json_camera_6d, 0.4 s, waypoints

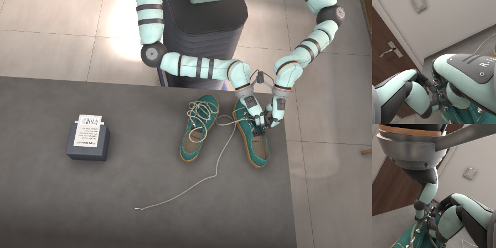R 260 -1 1032, 34 68 65, 17 64 -75, 0, tips 15 31 90, 16 46 91, 5 36 56. L 277 -4 1038, -36 50 79, -23 -87 44, 0, tips 14 -32 90, 16 -42 91, 5 -37 57. Base. Camera 1014, 6 -39 -92
{"right": {"position": [0.260, -0.001, 1.032], "rotation": [0.924, -0.366, -0.107, 0.166, 0.638, -0.752], "gripper": 0.000, "thumb": [0.015, 0.031, 0.090], "index": [0.016, 0.046, 0.091], "middle": [0.005, 0.036, 0.056]}, "left": {"position": [0.277, -0.004, 1.038], "rotation": [-0.905, 0.023, -0.424, -0.229, -0.867, 0.443], "gripper": 0.000, "thumb": [0.014, -0.032, 0.090], "index": [0.016, -0.042, 0.091], "middle": [0.005, -0.037, 0.057]}, "base": [0.000, 0.000, 0.000]}

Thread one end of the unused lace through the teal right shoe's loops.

{"right": {"position": [0.261, -0.008, 1.026], "rotation": [0.925, -0.366, -0.107, 0.166, 0.639, -0.751], "gripper": 0.007, "thumb": [0.015, 0.025, 0.091], "index": [0.015, 0.053, 0.092], "middle": [0.005, 0.037, 0.061]}, "left": {"position": [0.281, -0.005, 1.039], "rotation": [-0.905, 0.023, -0.424, -0.229, -0.867, 0.443], "gripper": 0.000, "thumb": [0.015, -0.039, 0.086], "index": [0.018, -0.035, 0.087], "middle": [0.005, -0.036, 0.055]}, "base": [0.000, 0.000, 0.001]}
